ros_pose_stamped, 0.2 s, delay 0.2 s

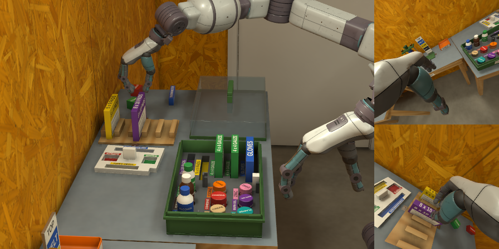R 939 -307 171, -1 0 -100, 99 -12 -1, 26, tips 22 34 153, 30 81 155, 6 81 155. L 544 500 273, 0 0 -100, -100 0 0, 119, tips 21 14 152, 30 -130 154, 6 -130 154. Base. Camera 848 1505 913, -3 -90 -44, -100 5 -2
right_pose: {position: {x: 0.9393, y: -0.3066, z: 0.1715}, orientation: {x: -0.749, y: -0.662, z: 0.002, w: 0.003}}
right_gripper: {position: 0.0264}
right_thumb: {thumb_x: 0.0216, thumb_y: 0.0344, thumb_z: 0.1534}
right_index: {index_x: 0.0299, index_y: 0.0811, index_z: 0.1549}
right_middle: {middle_x: 0.0060, middle_y: 0.0813, middle_z: 0.1548}
left_pose: {position: {x: 0.5438, y: 0.4999, z: 0.2732}, orientation: {x: -0.707, y: 0.707, z: 0.000, w: 0.000}}
left_gripper: {position: 0.1190}
left_thumb: {thumb_x: 0.0215, thumb_y: 0.0136, thumb_z: 0.1519}
left_index: {index_x: 0.0299, index_y: -0.1296, index_z: 0.1536}
left_middle: {middle_x: 0.0058, middle_y: -0.1301, middle_z: 0.1545}
base: {forward: 0.0000, left: 0.0000, turn_left: 0.000}

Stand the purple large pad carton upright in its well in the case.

right_pose: {position: {x: 0.9426, y: -0.3100, z: 0.1587}, orientation: {x: -0.754, y: -0.657, z: 0.000, w: 0.000}}
right_gripper: {position: 0.0263}
right_thumb: {thumb_x: 0.0215, thumb_y: 0.0342, thumb_z: 0.1536}
right_index: {index_x: 0.0299, index_y: 0.0810, index_z: 0.1549}
right_middle: {middle_x: 0.0060, middle_y: 0.0812, middle_z: 0.1548}
left_pose: {position: {x: 0.5435, y: 0.4998, z: 0.2729}, orientation: {x: -0.707, y: 0.707, z: 0.000, w: 0.000}}
base: {forward: -0.0001, left: -0.0001, turn_left: 0.000}
